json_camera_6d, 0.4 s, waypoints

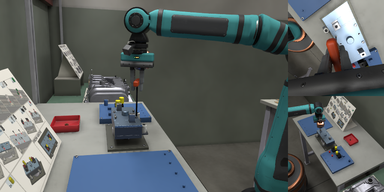R -25 -31 813, -3 97 23, -99 -6 12, 17. Camera 1241, 3 -97 -23
{"arm": {"position": [-0.025, -0.031, 0.813], "rotation": [-0.130, 0.228, -0.965, -0.991, -0.058, 0.119], "gripper": 0.017}}

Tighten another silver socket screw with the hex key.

{"arm": {"position": [-0.031, -0.051, 0.806], "rotation": [0.308, 0.233, -0.922, -0.951, 0.041, -0.307], "gripper": 0.000}}
